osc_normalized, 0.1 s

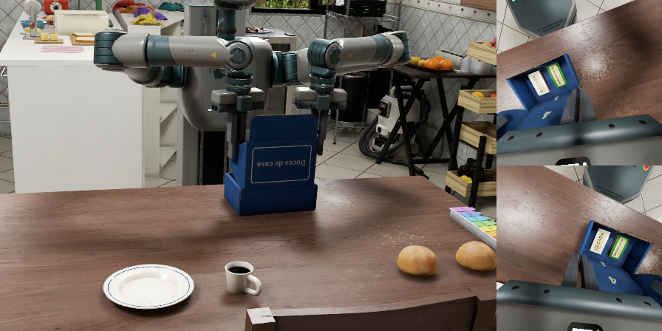R 628 -115 163, 0 0 -100, -22 98 0, 9. L 626 111 162, 0 0 -100, 20 98 0, 8. Base. Camera 2174 -563 672, -90 28 -32, 28 96 5

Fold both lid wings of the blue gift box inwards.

[0.002, -0.002, 0.001, -0.003, 0.000, -0.008, 0.91, 0.000, 0.000, 0.000, 0.000, 0.000, 0.000, 0.87, 0.000, 0.000, 0.000]
